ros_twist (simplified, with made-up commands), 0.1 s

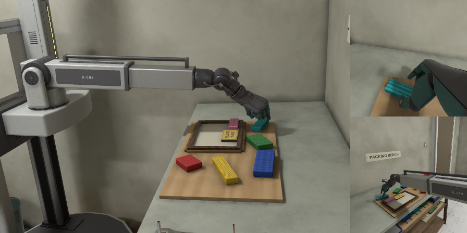R 869 185 61, 8 46 -88, 98 -18 -1, 28, tips 15 15 122, 15 80 123, 6 36 87, -9 32 79, -18 32 71. Base. Camera 1023 -1272 575, -31 89 -32, 95 30 -8

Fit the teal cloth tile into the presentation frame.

twist: {linear: {x: -0.003, y: 0.008, z: -0.072}, angular: {x: 0.00, y: 0.00, z: 0.00}}
gripper: {position: 0.028}
thumb: {thumb_x: 0.000, thumb_y: 0.000, thumb_z: 0.000}
index: {index_x: 0.000, index_y: 0.000, index_z: 0.000}
middle: {middle_x: 0.000, middle_y: 0.000, middle_z: 0.000}
ring: {ring_x: 0.000, ring_y: 0.000, ring_z: 0.000}
little: {little_x: 0.000, little_y: 0.000, little_z: 0.000}
cmd_vel: {linear: {x: 0.000, y: 0.000}, angular: {z: 0.00}}
